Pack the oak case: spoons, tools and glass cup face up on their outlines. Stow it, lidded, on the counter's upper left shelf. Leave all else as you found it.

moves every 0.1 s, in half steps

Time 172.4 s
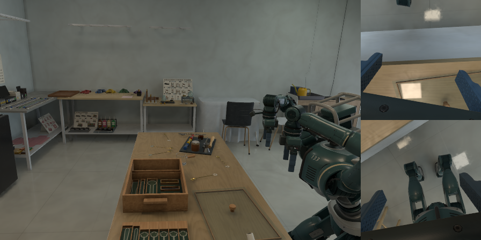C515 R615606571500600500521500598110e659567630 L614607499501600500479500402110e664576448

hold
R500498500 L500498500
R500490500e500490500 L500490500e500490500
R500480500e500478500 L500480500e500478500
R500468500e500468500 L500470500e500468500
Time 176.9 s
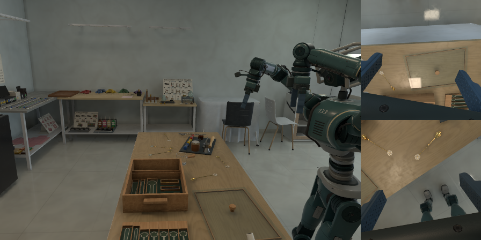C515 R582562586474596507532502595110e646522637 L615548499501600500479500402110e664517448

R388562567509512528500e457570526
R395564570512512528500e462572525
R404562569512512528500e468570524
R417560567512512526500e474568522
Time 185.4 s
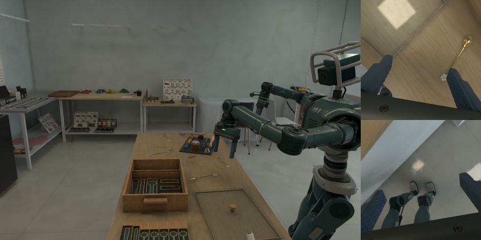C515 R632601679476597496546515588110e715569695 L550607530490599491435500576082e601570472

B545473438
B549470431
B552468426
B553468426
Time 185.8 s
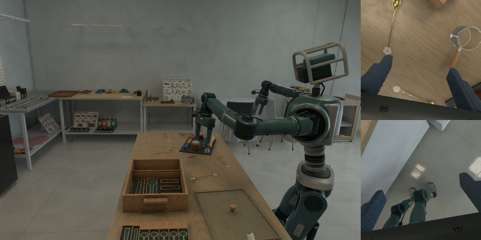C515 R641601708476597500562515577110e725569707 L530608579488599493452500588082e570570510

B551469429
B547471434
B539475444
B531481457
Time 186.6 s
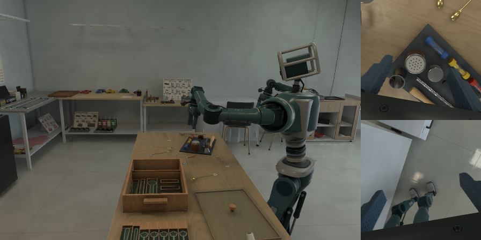C515 R658601737476597506578515561110e741569719 L521608635487599496472501596082e543570566

hold
hold
hold
hold
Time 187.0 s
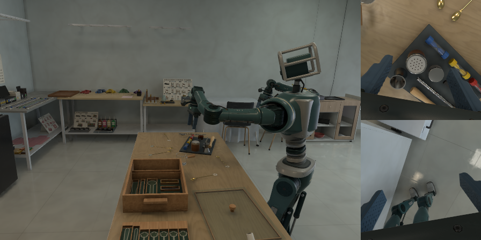C515 R658601737476597506578515561110e741569718 L521608635487599496472500596082e543570565

hold
L506512501501500497485
L515526504503500493500
L526548507504500488500
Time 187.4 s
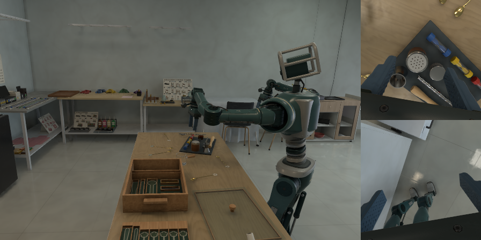C515 R658601737476597506578515561110e741569718 L523611636490599497472500596068e543571565

L532566508505498482500
L529580507504498485500
L521582506503500491500
L509572503501500494500
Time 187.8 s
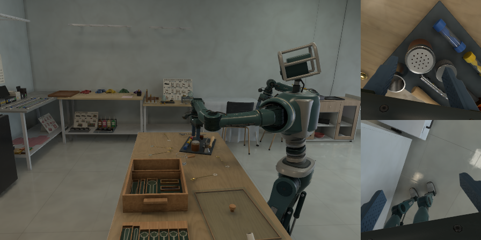C515 R658601737476597506578515561110e741569719 L529628637499600499472500596067e543579564

L503558501
L500540500
L500526500
L499514498
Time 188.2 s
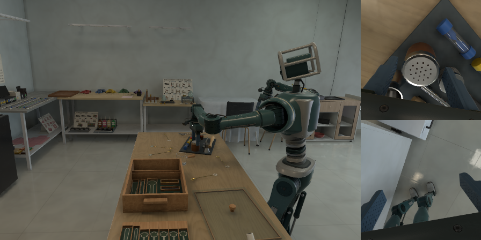C515 R658601737476597506578515561110e741569719 L529635637500600500472501596067e544582564

hold
hold
L500500500500500500476
hold
hold
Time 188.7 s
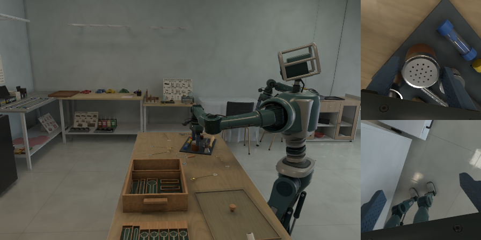C515 R658601737476597506578515561110e741569719 L529636637500600500472500596058e544583563

hold
hold
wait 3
L501488502
L501472502
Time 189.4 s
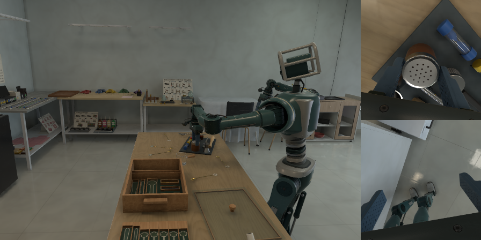C515 R658601737476597506578515561110e741569719 L529635637500600499472501596051e544582564

L500446500
L499424496
L491410482500496500500
L483414463500490500500
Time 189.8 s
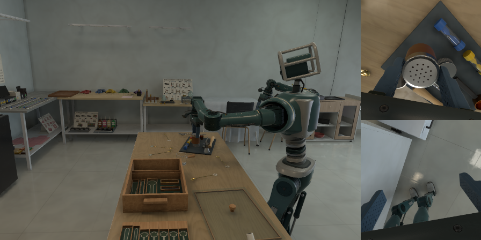C515 R658601737476597506578515561110e741569718 L528621636500600500471500596051e543577563

L468440437502482499500
L457470413500476500500
L452492402500474500500
L452500402500472500500
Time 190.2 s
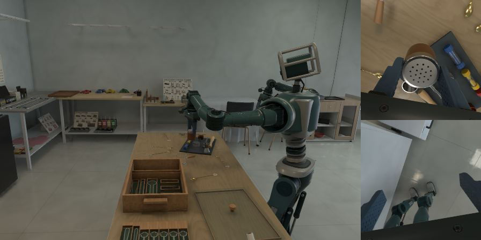C515 R657601737476597506578515561110e741569718 L520612620500600500456500590051e545574550

L449500402500472500500
L449500402500472500500
L450502403498474501500
L451502401498472501500
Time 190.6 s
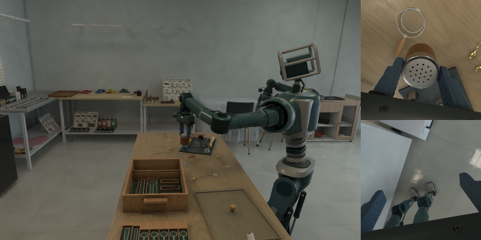C515 R658601737476597506578515561110e741569719 L509613599500600500439500579051e550574537

L451500401500472500500
L452500402500474500500
L449500402500474500500
L449502402500472500500
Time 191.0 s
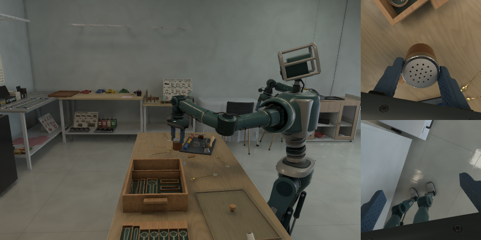C515 R658601737476597506578515561110e741569719 L499613578500600501425500566051e554573529

L452502402500472500500
L453500404498474501500
L456500412498476501500
L462500424500478500500
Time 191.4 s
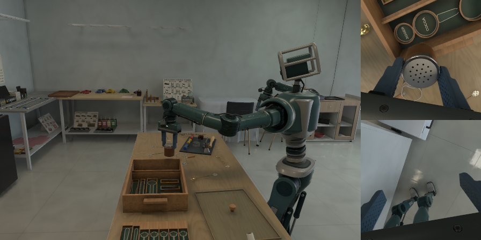C515 R658601737476597506578515561110e741569719 L489613558500600500413500550051e556572526

L471500445500484500500e497492502
L482500466498490501500
L493500486
hold
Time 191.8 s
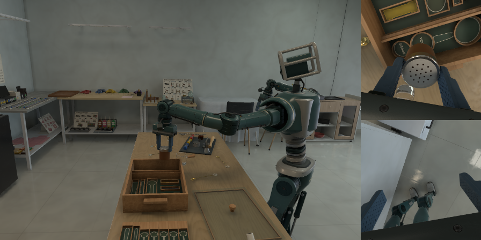C515 R658601737476597506578515561110e741569718 L485613550500600500409500542051e555571527

hold
hold
L497508502
L492522503500502500500
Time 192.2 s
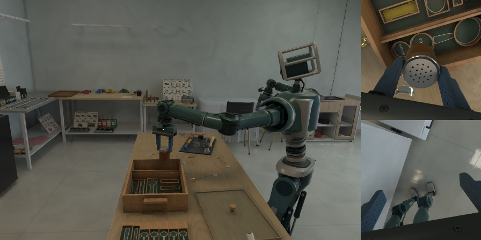C515 R658601737476597506578515561110e741569718 L484614550500600500410500543051e555571527

L492542503
L497556502
L500562500
L500560500
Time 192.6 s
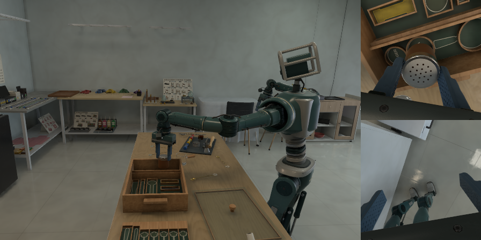C515 R658601737476597506578515561110e741569718 L484626550500600500410500543051e555574527

L500548500
L500532500
L500516500
hold
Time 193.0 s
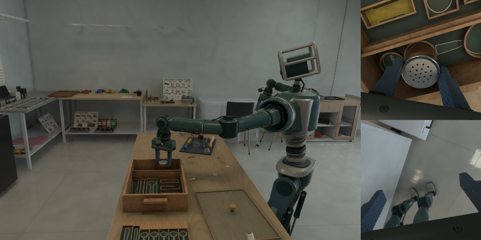C515 R658601737476597506578515561110e741569718 L484632550500600500410500543051e555575527

hold
hold
L500504500
L501512502
L501518502
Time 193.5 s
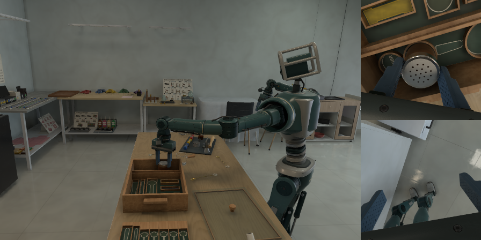C515 R658601737476597506578515561110e741569718 L484634551500600500410500543051e555576527

L501516502500500500510
L502510499500500500508
hold
hold
L500498500
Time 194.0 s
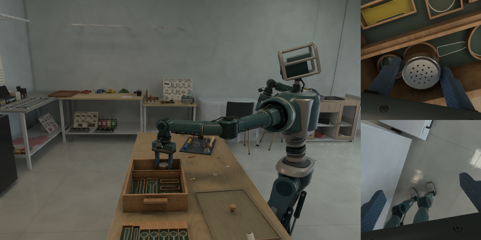C515 R658601737476597506578515561110e741569718 L484636551500600500410500543059e555576527

L500488500
L500472500
L502446503500502500500
L506424508500506500516
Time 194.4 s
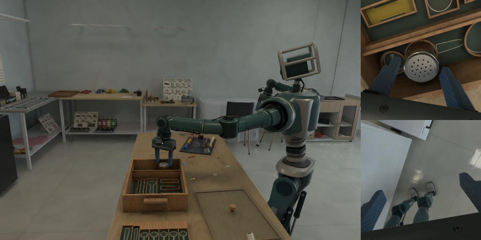C515 R658601737476597506578515561110e741569718 L484630551500600500410500544059e556575527

L515410523500516500500
L529410543500526500500
L545430564498540501500
L555456579498552501500
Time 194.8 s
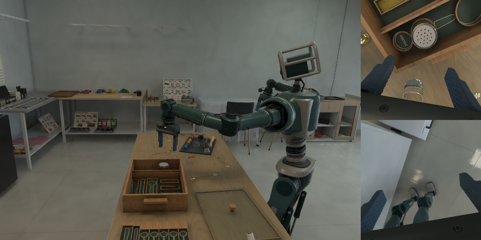C515 R658601737476597506578515561110e741569718 L490612559499600500420500559075e556572526

L561478589498558501500
L563492591498558501500
L564500592498560501500
Re500502500 L563500595498560501500e488496518
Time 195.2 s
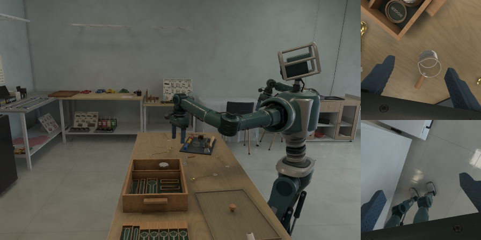C515 R658601737476597506578515561110e741569718 L503609578497600499451500587075e556572526

L564500597500560500500
L563500595500560500500
L565500594501560502500
L563500595501560502500
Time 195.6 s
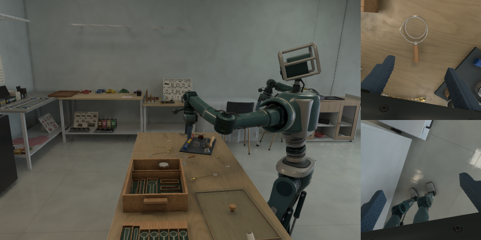C515 R658601737476597506578515561110e741569718 L516609598496600500493500600075e552572533

L563498595501560502500
L563498595501558502500
L565498594501558502500e476496562
L564500592501558502500
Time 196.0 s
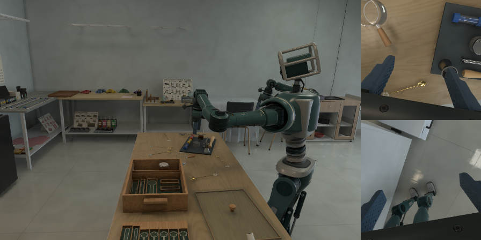C515 R658601737476597506578515561110e741569719 L530609618495600502536500593075e547572545

L559500586501554502500
L551500577501548502500
L537498555501536502500
L522498533503522501500
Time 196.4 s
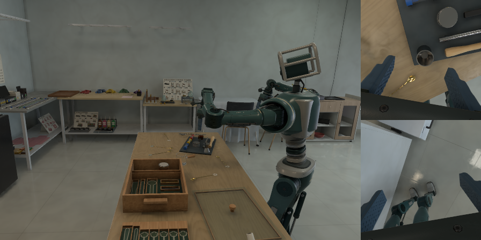C515 R658601737476597506578515561110e741569719 L540609633495600504566501575075e544572558

L510500515502510499500
hold
L500500500
hold
L500500500
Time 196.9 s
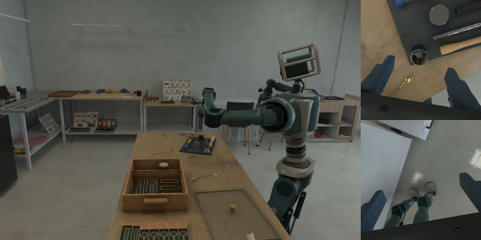C515 R658601737476597506578515561110e741569719 L542609635495600505569500572075e543573560

hold
L503506498500500500485
L508516494497500499500
L515536490495500496500
L520556487493500493500
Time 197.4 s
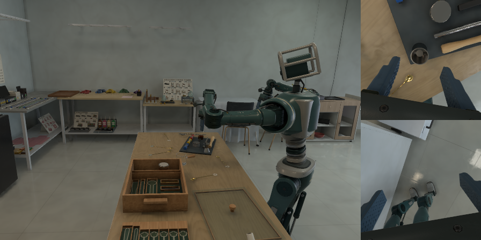C515 R658601737476597506578515561110e741569719 L543612634496600503569500572060e543574559

L517572486493500493500
L511580491
L503574498
L502562499
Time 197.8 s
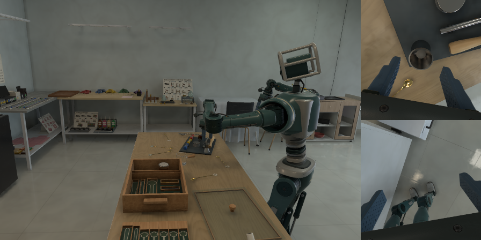C515 R658601737476597506578515561110e741569719 L546628632500600500569500572060e544580557

L500546500
L500532500
L500518500
hold
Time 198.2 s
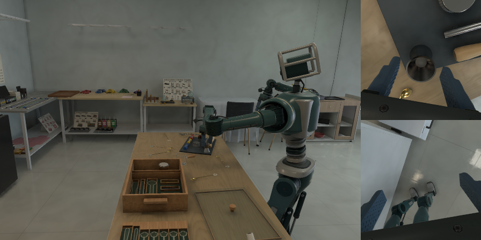C515 R658601737476597506578515561110e741569719 L546635632500600500569500572060e545583557

hold
L498500501500500500472
hold
L500500500
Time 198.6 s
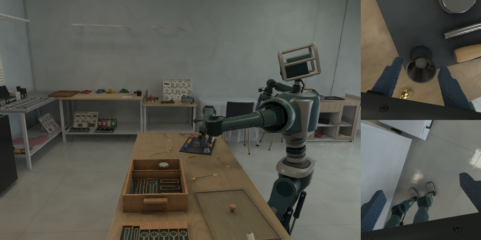C515 R658601737476597506578515561110e741569719 L546636632500600500569500572049e545583557

hold
hold
hold
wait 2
L500486500
